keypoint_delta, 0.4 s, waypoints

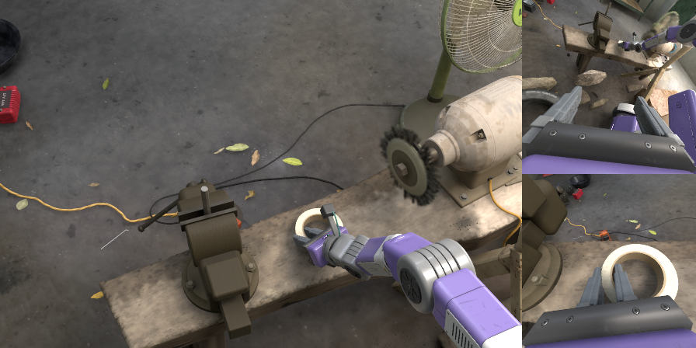R 96 1283 778, -47 64 60, 79 0 61, 23. L -47 986 56, 14 55 82, 95 -32 5, 94. Camera 1325, 0 80 60, 100 0 0

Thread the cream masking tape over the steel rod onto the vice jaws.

R490412499512499508476499482 L500500500
